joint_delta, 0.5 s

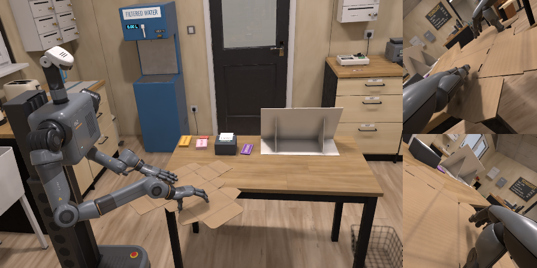R joints 6 22 -31 101 9 -40 15, 588 -94 814, 30 14 -94, 85 41 33, 96, tips 14 -21 118, 29 106 123, 6 107 125, -18 107 121. L joints -32 12 -40 119 -39 -47 43, 377 94 772, 19 0 -98, -98 4 -19, 28, tips 58 -104 74, 33 -143 96, 6 -154 101, -22 -144 97. Torso joints 675. Base. Camera 807 -1219 1725, -12 89 -44, 99 9 -8

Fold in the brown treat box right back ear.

R472505506515489545494487t504529508i500500500m500500500r500500500 L504498504493516488497485t500500500i500500500m500513513r500500500 B500500501
